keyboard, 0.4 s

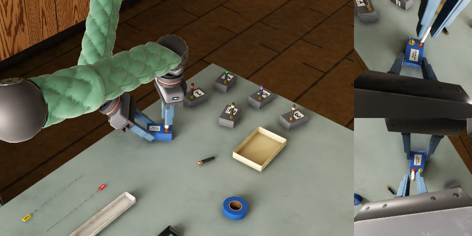R 22 1004 1237, 0 100 0, -30 0 96, 18. L -24 1060 1248, 77 64 1, 1 0 -100, 44. Camera 1879, 3 63 78, 100 -5 0

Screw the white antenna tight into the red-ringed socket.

R> q47 L> x10
